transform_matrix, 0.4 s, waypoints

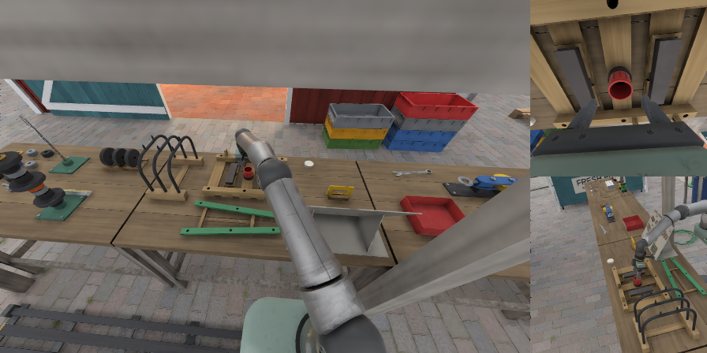R 752 307 926, 27 0 -96, 0 100 0, 81. Base. Camera 13 157 1599, 70 6 -72, 8 -100 0
matrix: -0.963 0.004 0.269 0.752 0.005 1.000 0.002 0.307 -0.269 0.004 -0.963 0.926; gripper: 0.081
base: 0.000 0.000 0.000

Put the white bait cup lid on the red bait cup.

matrix: -0.881 0.006 0.473 0.812 0.003 1.000 -0.008 0.159 -0.473 -0.005 -0.881 0.926; gripper: 0.082
